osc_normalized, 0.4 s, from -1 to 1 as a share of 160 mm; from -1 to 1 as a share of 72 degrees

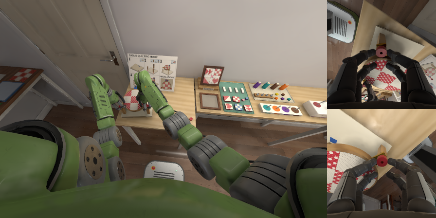R 507 186 991, -7 9 -99, -76 -65 0, 23, tips 19 -17 147, 18 21 147, -18 19 146, -18 -18 147. L 502 354 993, 11 -21 -97, 90 44 0, 23, tips 18 18 147, 18 -20 147, -18 -19 147, -18 19 147. Base. Camera 101 9 1663, 51 5 -86, 10 -99 0

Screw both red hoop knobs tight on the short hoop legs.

[0.031, 0.013, -0.002, 0.024, 0.012, -0.231, 0.95, -0.002, 0.180, -0.110, 0.000, -0.249, -0.162, 0.000, -0.243, -0.156, 0.000, 0.244, -0.163, -0.026, -0.008, -0.012, 0.030, 0.004, -0.226, 0.94, 0.000, -0.174, -0.107, 0.000, 0.242, -0.156, 0.000, 0.242, -0.156, 0.000, -0.239, -0.151, 0.000, 0.000, 0.000]
